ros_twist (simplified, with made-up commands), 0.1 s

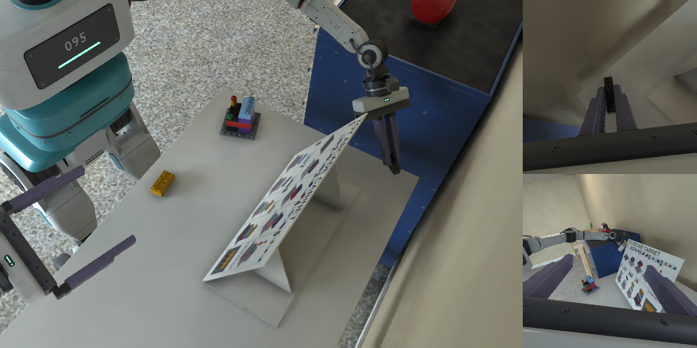R 457 -198 1127, 11 99 -7, 92 -13 -37, 128. L 691 428 840, 59 -28 -75, -44 -90 -1, 15. Base. Camera 900 -369 1824, -35 46 -82, 76 65 4

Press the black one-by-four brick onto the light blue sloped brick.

right_twist: {linear: {x: 0.000, y: 0.000, z: 0.000}, angular: {x: 0.00, y: 0.00, z: 0.00}}
right_gripper: {position: 0.128}
left_twist: {linear: {x: -0.177, y: -0.049, z: 0.154}, angular: {x: -0.02, y: 0.03, z: -0.29}}
left_gripper: {position: 0.000}
cmd_vel: {linear: {x: 0.000, y: 0.000}, angular: {z: 0.00}}
